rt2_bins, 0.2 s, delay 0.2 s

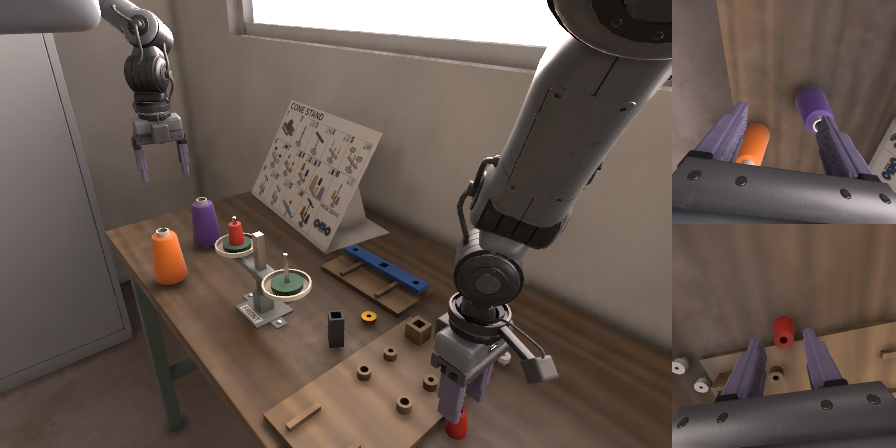R 369 -374 61, 0 0 -100, -100 -4 0, 42. L 243 360 184, -1 0 -100, 99 -13 0, 76. Base. Camera -9 -592 528, 54 70 -46, 80 -61 1

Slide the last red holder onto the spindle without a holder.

0 128 128 117 128 128 128 141 128 128 128 128 128 128 50 128 128 128
